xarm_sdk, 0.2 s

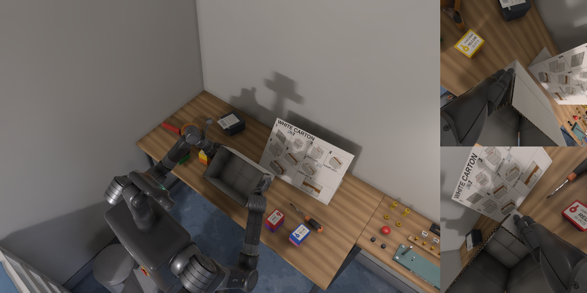R 508 -29 1006, 24 93 -29, 66 -37 -65, 31, tips 56 104 74, 27 144 94, 4 156 99, -18 147 95, -40 124 84. L 524 128 1021, 23 -91 -34, -37 -41 83, 32, tips 56 -104 74, 27 -146 94, 5 -156 99, -18 -147 96, -40 -123 85. Base. Camera -134 -522 2273, 42 45 -78, 70 -71 -3
right.set_servo_cartesian([508.5, -28.5, 1005.8, -113.7, -44.6, 2.3])
right.set_gripper_position(274)
right.move_thumb(55.8, 104.0, 74.2)
right.move_index(27.2, 144.3, 94.2)
right.move_middle(4.2, 155.5, 99.3)
right.move_ring(-17.9, 147.0, 95.1)
right.move_little(-40.3, 124.0, 84.0)
left.set_servo_cartesian([524.0, 128.1, 1020.7, 112.3, -25.5, 4.0])
left.set_gripper_position(280)
left.move_thumb(55.8, -103.9, 74.3)
left.move_index(26.7, -145.5, 94.0)
left.move_middle(4.5, -155.7, 99.0)
left.move_ring(-17.6, -146.6, 95.5)
left.move_little(-39.5, -123.1, 85.4)
base.move(0.0, 0.0, 0.0)

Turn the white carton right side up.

right.set_servo_cartesian([528.7, -28.5, 991.2, -112.7, -24.7, 1.3])
right.set_gripper_position(247)
right.move_thumb(55.8, 104.3, 74.4)
right.move_index(27.3, 142.8, 96.9)
right.move_middle(4.4, 151.4, 104.3)
right.move_ring(-17.8, 143.6, 99.1)
right.move_little(-39.3, 125.0, 82.0)
left.set_servo_cartesian([553.4, 116.0, 997.8, 111.3, -5.8, 1.3])
left.set_gripper_position(145)
left.move_thumb(55.9, -104.3, 74.6)
left.move_index(26.7, -140.5, 99.0)
left.move_middle(3.5, -147.7, 108.0)
left.move_ring(-18.3, -143.3, 99.4)
left.move_little(-39.5, -123.0, 85.7)
base.move(-0.1, -0.1, 0.0)
